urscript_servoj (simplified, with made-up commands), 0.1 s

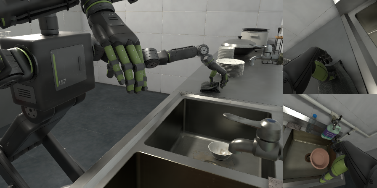R joints 124 46 -89 109 -97 104 -97, 460 -208 1109, 0 0 -100, 91 -42 0, 96, tips 15 -12 123, 21 106 124, 4 106 125, -13 107 122, -28 104 102. L joints 56 57 -17 37 56 -63 -19, 532 682 834, -1 1 -100, -95 -31 0, 35, tips 16 -20 125, 21 -70 126, 4 -71 125, -12 -71 121, -28 -73 109. Torso joints 327. Camera 702 -600 1248, -43 83 -35, 89 45 -1
right: servoj([2.1615, 0.7962, -1.5526, 1.9036, -1.6915, 1.8108, -1.6891])
right: rq_move(0)
right: set_thumb([0.015, -0.012, 0.123])
right: set_index([0.021, 0.106, 0.124])
right: set_middle([0.004, 0.106, 0.125])
right: set_ring([-0.013, 0.107, 0.122])
right: set_little([-0.028, 0.104, 0.102])
left: servoj([0.9765, 0.9956, -0.3031, 0.6481, 0.9775, -1.1060, -0.3402])
left: rq_move(162)
left: set_thumb([0.016, -0.020, 0.125])
left: set_index([0.021, -0.070, 0.126])
left: set_middle([0.004, -0.071, 0.125])
left: set_ring([-0.012, -0.071, 0.121])
left: set_little([-0.028, -0.073, 0.109])
set_torso([0.327])

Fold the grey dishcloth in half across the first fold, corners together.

left: servoj([0.9765, 0.9953, -0.3029, 0.6470, 0.9778, -1.1049, -0.3412])
left: rq_move(169)
left: set_thumb([0.015, -0.023, 0.125])
left: set_index([0.021, -0.071, 0.125])
left: set_little([-0.028, -0.072, 0.109])
